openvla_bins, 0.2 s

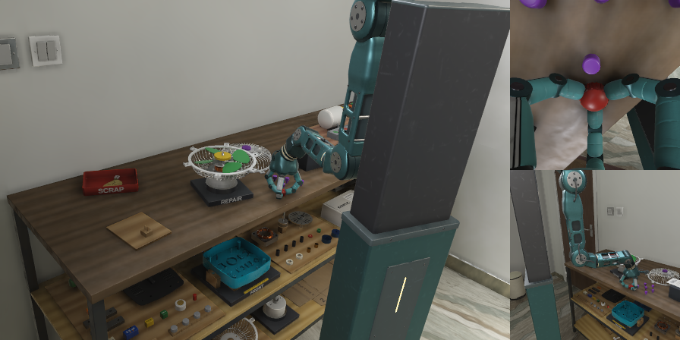R 88 85 1462, -8 90 44, 73 35 -59, 24, tips 0 -21 135, 17 10 135, -17 10 135. Base. Camera 1530, 7 -90 -44

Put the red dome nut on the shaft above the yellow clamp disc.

128 128 128 128 128 128 17 128 128 128 128 128 128 128 128 129 128 128 128
